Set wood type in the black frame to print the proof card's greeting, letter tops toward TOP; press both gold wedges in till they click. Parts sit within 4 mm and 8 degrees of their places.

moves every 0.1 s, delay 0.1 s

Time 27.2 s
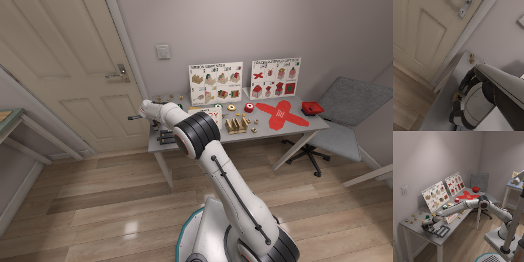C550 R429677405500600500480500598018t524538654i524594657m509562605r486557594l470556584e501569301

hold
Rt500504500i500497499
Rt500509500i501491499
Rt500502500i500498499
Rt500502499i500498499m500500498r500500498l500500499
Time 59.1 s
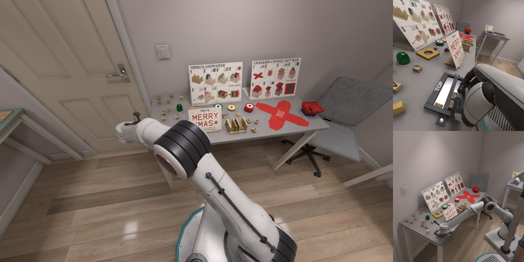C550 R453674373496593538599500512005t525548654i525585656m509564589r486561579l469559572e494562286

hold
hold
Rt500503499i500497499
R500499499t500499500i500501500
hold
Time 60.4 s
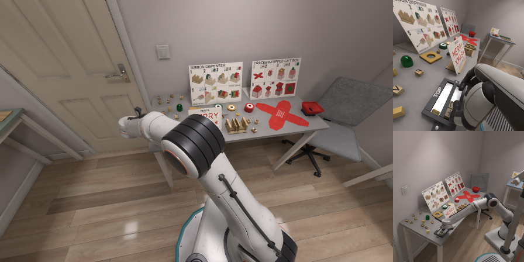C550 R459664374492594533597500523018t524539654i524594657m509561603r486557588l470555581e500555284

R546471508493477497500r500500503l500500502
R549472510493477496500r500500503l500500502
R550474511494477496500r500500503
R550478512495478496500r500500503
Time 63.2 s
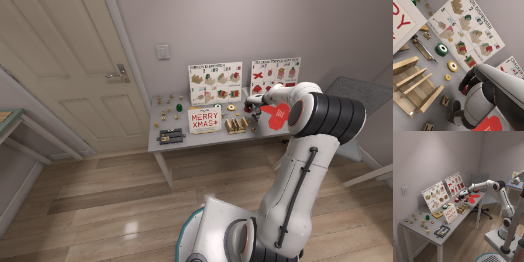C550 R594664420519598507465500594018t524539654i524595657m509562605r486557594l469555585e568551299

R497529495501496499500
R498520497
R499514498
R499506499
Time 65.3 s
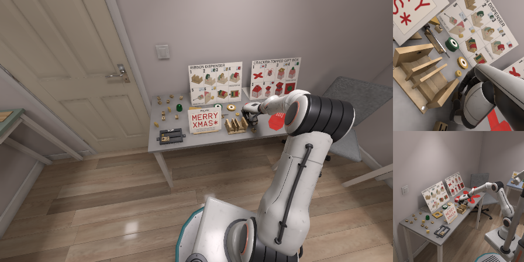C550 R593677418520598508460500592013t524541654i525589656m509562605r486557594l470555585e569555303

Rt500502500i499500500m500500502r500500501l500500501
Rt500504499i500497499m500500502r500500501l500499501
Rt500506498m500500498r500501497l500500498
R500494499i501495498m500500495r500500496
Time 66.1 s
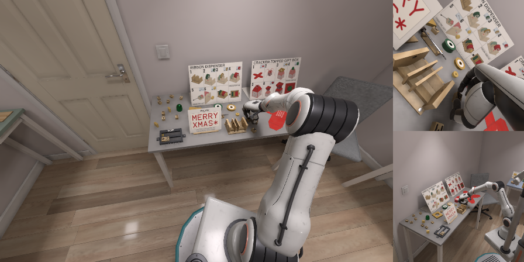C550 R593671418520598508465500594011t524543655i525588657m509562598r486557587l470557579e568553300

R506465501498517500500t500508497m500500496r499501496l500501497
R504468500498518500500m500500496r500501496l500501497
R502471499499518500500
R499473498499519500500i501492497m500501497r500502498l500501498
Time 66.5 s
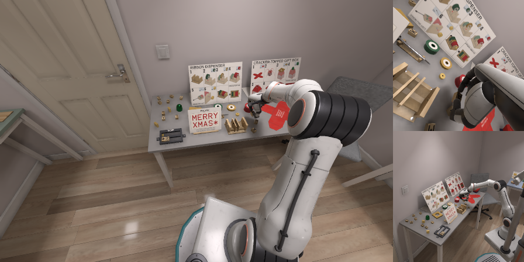C550 R596656418519598501489501599011t524543655i525588656m509562593r486558582l469558575e564548295

R496475498499519500500
R492478497498520500500
R486479494498523500500m500501499r499502498l500500499
R480481492498525500500
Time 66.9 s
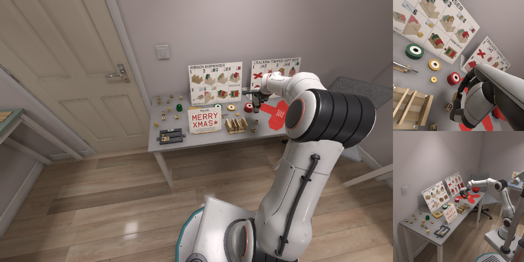C550 R594646417516599495518502598011t524543655i525588657m509563590r486560581l469559573e560545292

R473484490499527500500
R468488489499527500500
R463492487498527500500
R460496485498527500500
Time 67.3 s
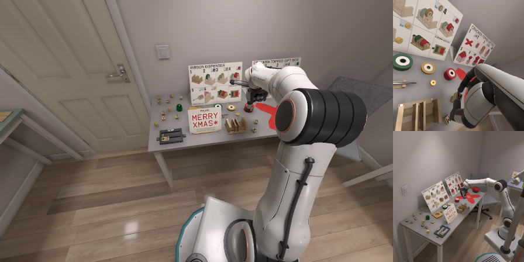C550 R582639413510599489554504584012t524543655i525588657m509564589r485561579l468559572e553543291

R456500484498528501500
R453502483498528501500
R451504482498527502500
R450505482498527502500
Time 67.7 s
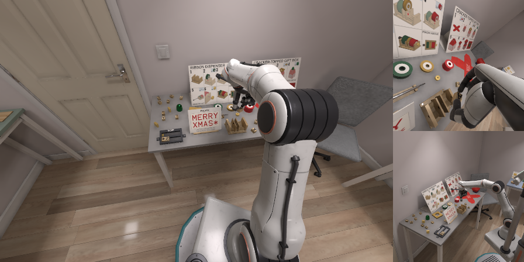C550 R564639406503599486584505554012t524543655i525588657m509564589r485561579l468559572e544545293

R449507482498528502500
R448509482498528502500
R448510481499527502500
R447511481499527503500
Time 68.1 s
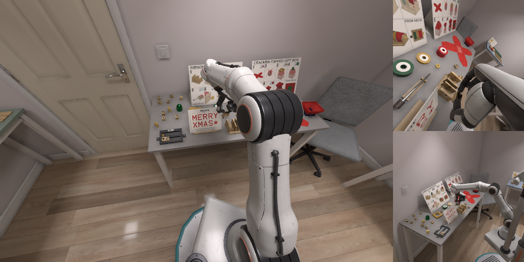C550 R545641400496599486598507521012t524543655i525588657m509564589r485561579l468559572e536549299

R447511481499527503500
R448512482499527502500
R447513482500528502500
R449514483500528503500
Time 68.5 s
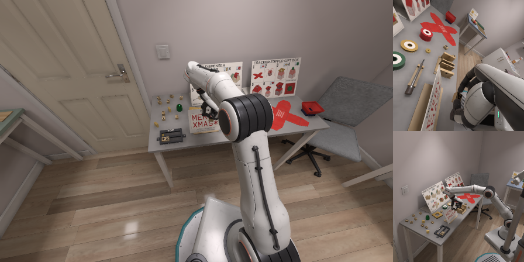C550 R522645392489599491598509480012t524543655i525588657m509564589r485561579l468559572e527556304

R450514483500527503500
R449515483500527502500
R449515484501527502500
R450515485501528502500
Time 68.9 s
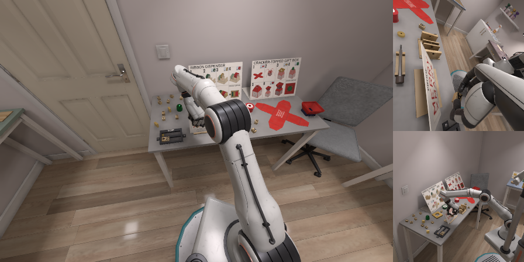C550 R497652385485599500578511438012t524543655i525588657m509564589r485561579l468559572e520564308

R452515486501527502500
R452516486501527502500
R456516487502524503500
R462515489502521503500
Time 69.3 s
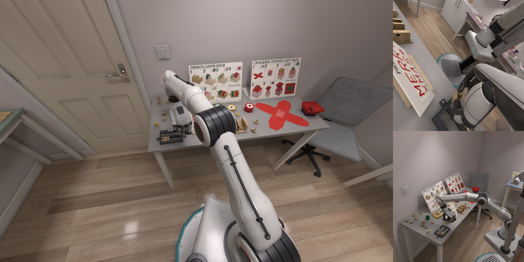C550 R476659379488599508546513412012t524543655i525588657m509564589r485561579l468559572e513572311

R468513491501518502500
R474512493501515502500
R483511495501509503500
R490509497500505503500
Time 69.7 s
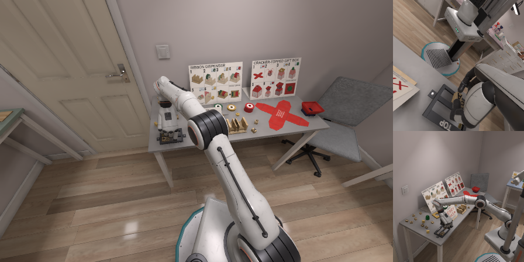C550 R463666376491599514519515403012t524543655i525588657m509564589r485561579l468559572e509576311

R496505498500502502500
hold
hold
hold
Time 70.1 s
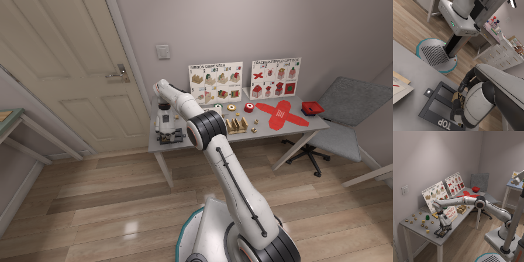C550 R460668375490599514514516402012t524543655i525588657m509564589r485561579l468559572e508576311

hold
hold
R501500499
hold
hold
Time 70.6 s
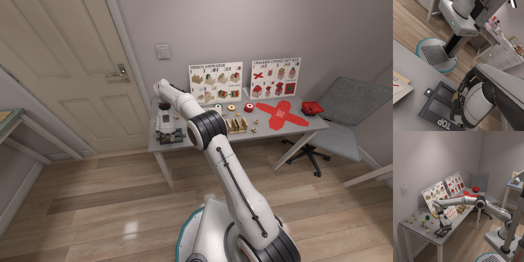C550 R460669375490598514514516402012t524543655i525588657m509564589r485561579l468559572e509576311

hold
R501500499
R501502499
R501504499
R500504499
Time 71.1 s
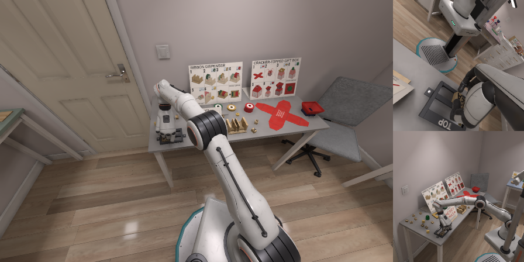C550 R460669376490598514515516402012t524543655i525588657m509564589r485561579l468559572e509576311

R500504498
R501504497
R502503496
R501501495500500500500
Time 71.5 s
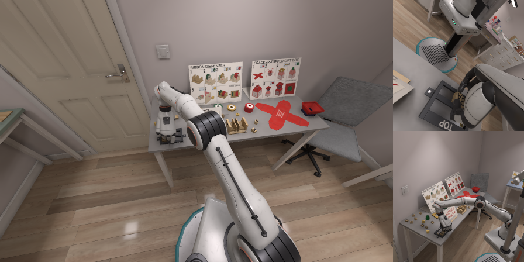C550 R460672375490598514515516402012t524543655i525588657m509564589r485561579l468559572e508577312

R500501497496500500500
R500503500492500499500
R499504502490500498500
R497504503490500498500
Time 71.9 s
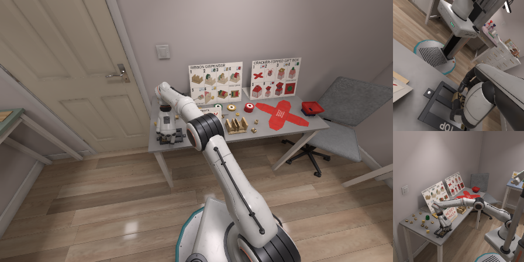C550 R460673374491599507515508401012t524543655i525587657m509564589r485561579l468559572e508582314

R496503502494500499500
R496503500
R497501499
R499502499
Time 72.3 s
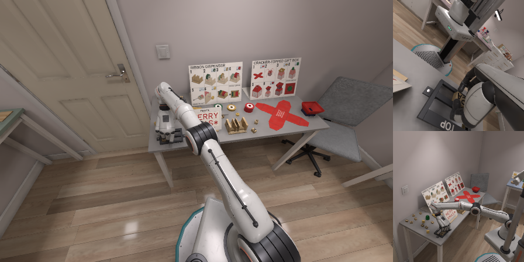C550 R458674375492600499515500401011t524543655i525588657m509564589r485561579l468559572e505597319

R500501499500500500500
hold
hold
Rt500507497i501493497
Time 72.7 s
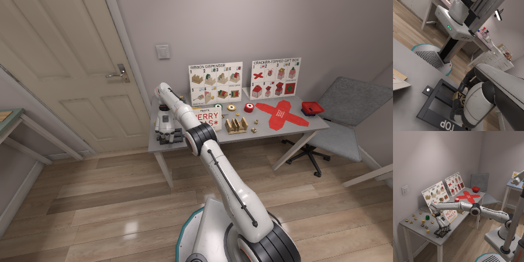C550 R458675375492600499515500401011t524543655i525588657m509564589r485561579l468559572e505598319

R500499499t500503499i500497499
Rt500499500i500501500
R500498499i500501500
R500497498t500497500i500502500
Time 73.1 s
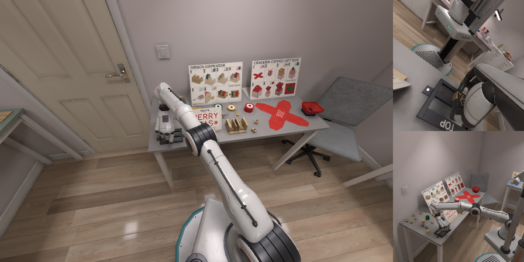C550 R458675375492600499515500401012t524543655i525589657m509564589r485561579l468559572e505599319

R501495498t500497500i500503500
R505489498t500495500i499506500m500499504r500499502l500499502
R511483499t500497500m500499508r501495505l502496504
R523479498500499500500m500499508r500499507l501499506
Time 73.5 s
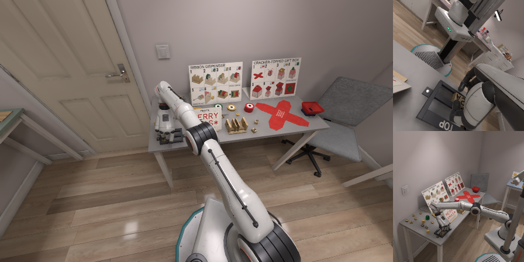C550 R459673375493600499515500401016t524540655i525592657m509563590r485561579l468559572e506597319

R535480498500498499500m500500509r500499505l501499504
R546480498500497499500m500499508r499502507l501499508
R553481498500496499500
R557482498499496498500m500500503
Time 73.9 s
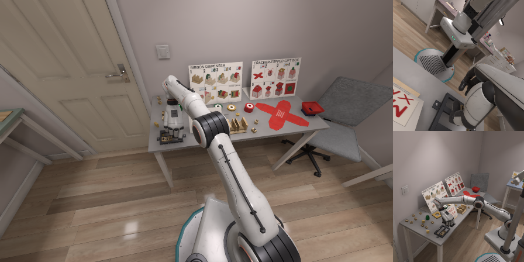C550 R475663375492600500519501402019t524538655i524595657m509562603r486559589l470556581e512581316

R557484499499497498500m500500502r500499502l500500502
R556486500499497498500
R557487500499497498500r500499501
R557489501499497498500r500499501
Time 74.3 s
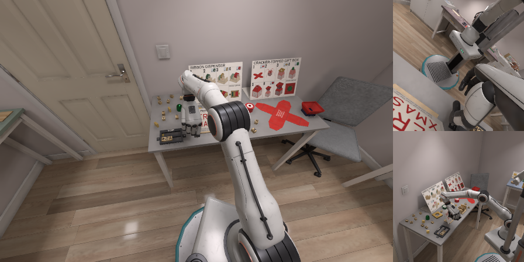C550 R499657376493600499524501403019t524538655i524595657m509561606r485558592l469555584e523568313

R556490502500496497500r500499502
R557491503500496497500
R558493504499497498500l501500500
R558495506499497498500
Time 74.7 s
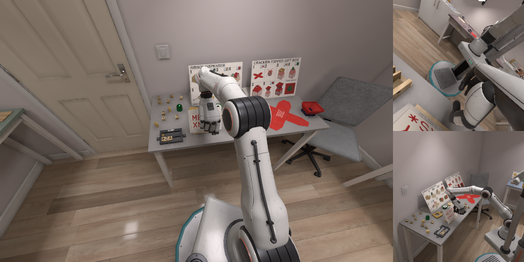C550 R523653378494600499529501404019t524538655i524595657m509561606r486557594l469555585e533562311

R558497507500496498500
R557499508500496498500
R557501509500497497500
R557503511500497497500
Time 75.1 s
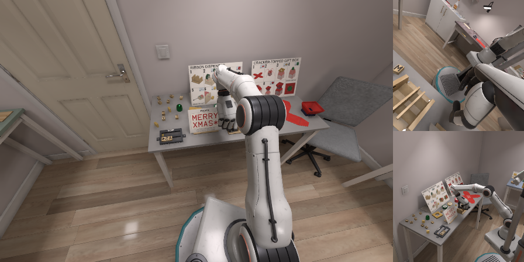C550 R547652382495600499534500406019t524538655i524595657m509561606r486557594l470555585e542561312

R558504512501496498500
R557506512501496498500
R556508512501496498500
R553510513501496498500
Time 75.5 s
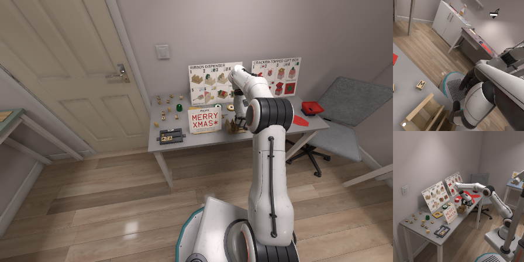C550 R569654387497600499538500408019t524538655i524595657m509561606r486557594l470555585e550566315

R553512514501496498500
R547514512501496498500
R539517511501497498500
R526521508501497499500
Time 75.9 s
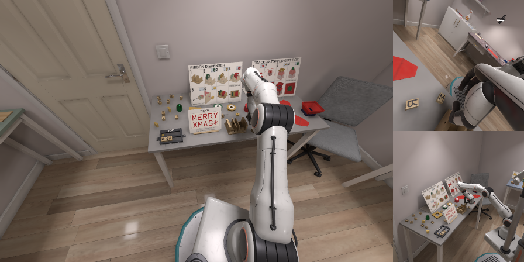C550 R592660393498600498544499410019t524538655i524595657m509561606r486557594l470555585e559575320

R516525506501497499500
R506526503502497498500
R501526501
R499521500
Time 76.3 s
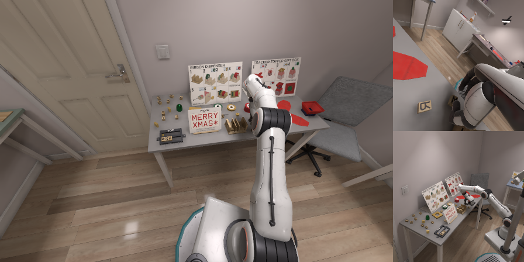C550 R598671395499600499547499412019t524538655i524595657m509561606r486557594l470555585e562582323

R499515500
R499507499
hold
hold
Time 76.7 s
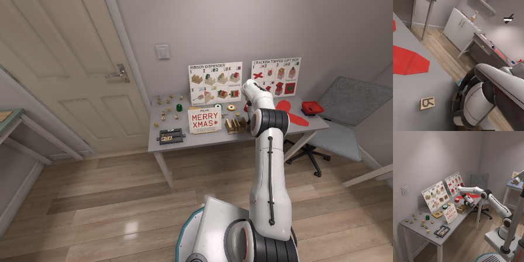C550 R598677396500600500547500412019t524538655i524595657m509561606r486557594l470555585e562584324

Rt500503500i500496500
Rt500508500i501491500
Rt500501499i500499499
Rt500502499i500497498m500500498r500500499l500500499
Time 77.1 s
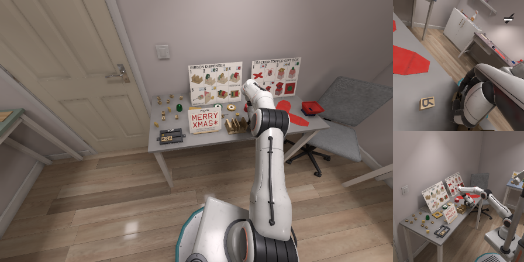C550 R598677396500600500548500412012t524543655i524590657m509561606r486557594l470555585e562583324

Rt501502499i501497498m500500496r500500496l501501497
Rt501504499m500499495l501501496
Rt500500501i500499501m499500502r500500501l500500501
Rt500500499i500499500
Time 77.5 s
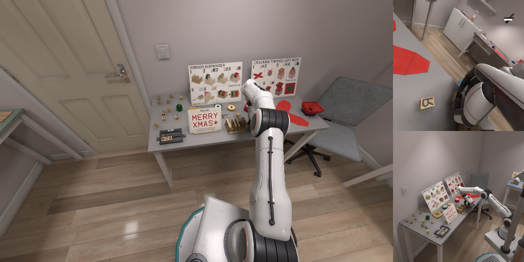C550 R598677396500600500548500412010t525543654i525589656m509561601r486557590l470556581e562583324

Rt500503499i500497499m500501500r500501500l501500500
Rm500500495r500500496l501501496
R501498499r500500496
R501490499500499500500t501505499i501495499m500500495r500500496l500501496
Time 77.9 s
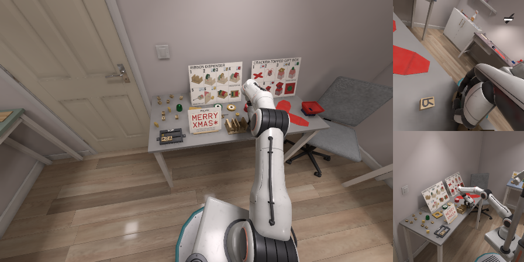C550 R598677396500600500548500412010t524543654i525589656m509561601r486558590l470556581e562583324

R502480498i501495498m500500496r500501496l500501497
R503469497500496500500t500506498i501494498m500500496r500501496l501501497
R504464495500493500500t500507497i501493497m500500496r500501496l501501497
R499465494499490500500t500508497m500501496r500501496l500501497
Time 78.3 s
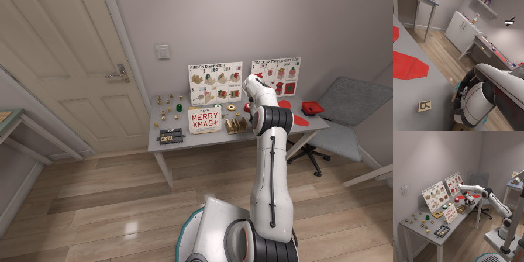C550 R599667395500600500552500414010t525543655i525588656m509561596r486558585l470557577e561579322

R491470493499486499500i501492497m500501496r500501496l500501497
R480475493499481498500
R471479491499478498500m500501497r499502498l500501498
R463485491499476498500
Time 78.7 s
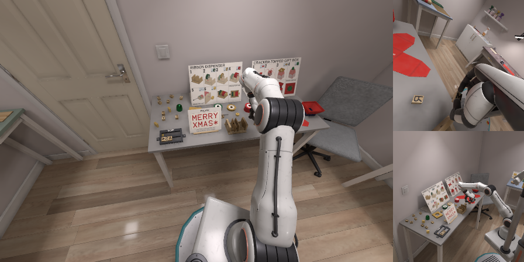C550 R593655393501600499571499429011t524543655i525588657m509562591r486559581l469559574e557565315

R459489491500474498500
R457492491500474498500
R455494491500474498500m500501499r500501499
R455496491500475498500
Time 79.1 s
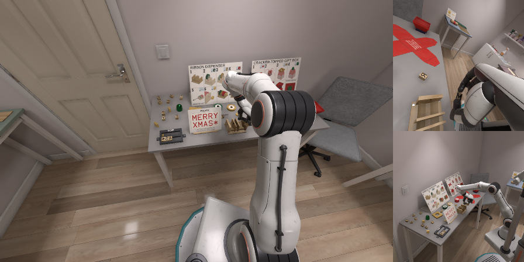C550 R576651389504600500592496462011t524543655i525588657m509563589r485561580l469559573e546551302

R454497491500475499500
R454498491501475499500
R454499492501474499500
R453499492501474499500
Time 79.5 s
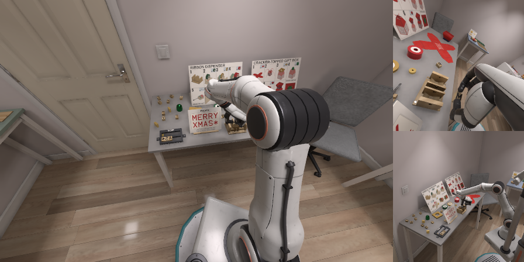C550 R556650386507600503600493500011t524543655i525588657m509564589r486561580l469559573e539543290

R454500492501474499500
R453502492501474500500
R453503492501474500500
R453503493502474500500
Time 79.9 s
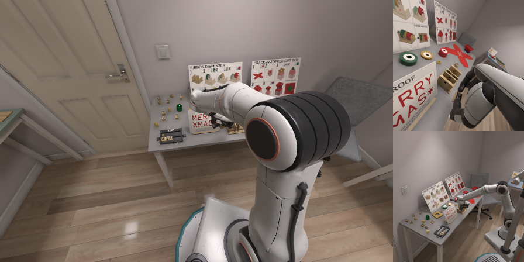C550 R535651383507600507592491538011t524543655i525588657m509564589r486561580l469559573e535538279

R453504493502474501500
R454504494502474501500
R454505495502474501500
R453507496502474501500
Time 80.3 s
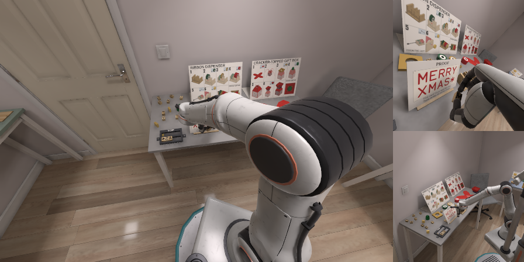C550 R514654380505599512570488571011t524543655i525588657m509564589r486561580l469559573e533535272

R453508496502474501500
R453509496502474501500
R453509497502474502500
R455510498501475502500
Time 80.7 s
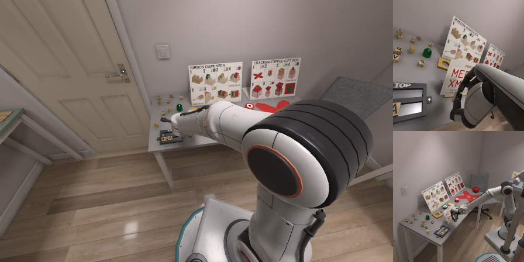C550 R493658378500599515538486592011t524543655i525588657m509564589r486561580l469559573e532535269

R456511499501475502500
R460511499502477503500
R465510499502480503500
R471510500501483502500
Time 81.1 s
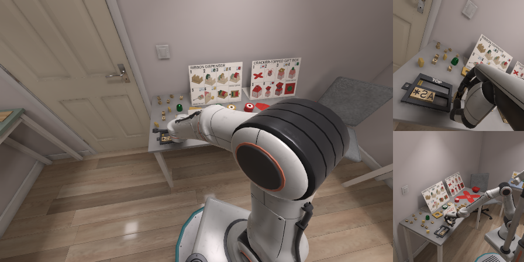C550 R474663377494599515503485599011t524543655i525588657m509564589r486561580l469559573e529536271

R478509501501487502500
R486509501501492502500
R493507501501496502500
R498504501
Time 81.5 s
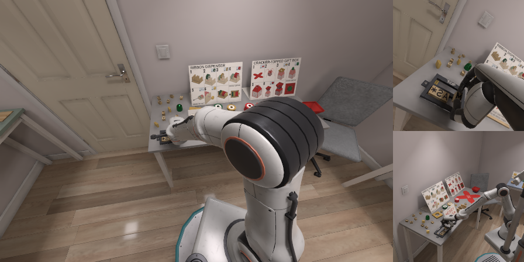C550 R465668376490599514486485598011t524543655i525588657m509564589r486561580l469559573e526538275

hold
R501498501
hold
hold
hold
